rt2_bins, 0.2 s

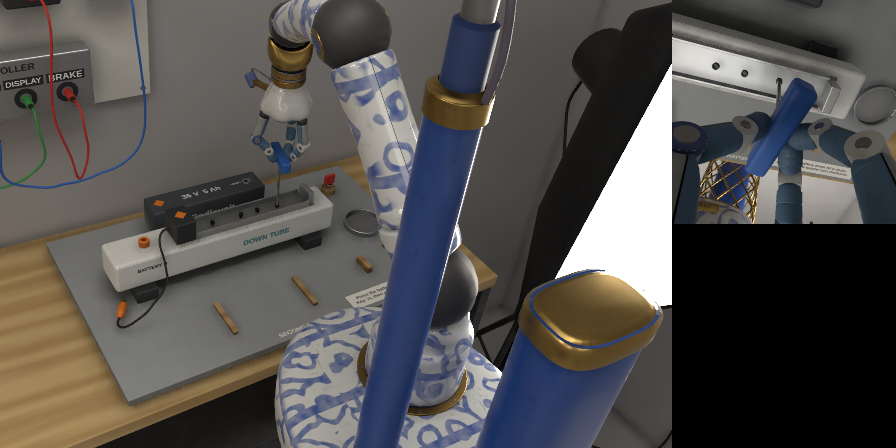R 539 -32 1043, 0 -2 -100, -21 -98 2, 9, tips 0 -18 145, 5 8 142, -4 8 142. Base. Camera -475 548 1797, 65 -46 -61, -50 -86 11

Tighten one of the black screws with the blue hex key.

0 127 128 128 128 128 91 190 128 128 128 128 128 128 128 128 128 128 128 128
